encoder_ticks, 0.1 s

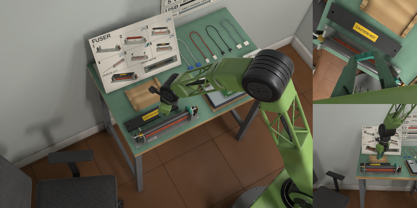R joints -14 28 117 6 25 -21, 746 182 115, 16 8 -98, 49 -87 1, 37. Torso joints 591. Camera 245 760 1680, 31 -33 -89, -70 -71 2
1889,2371,3381,2116,2327,1812,37,591

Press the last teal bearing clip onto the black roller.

1886,2368,3397,2247,2282,1605,0,591
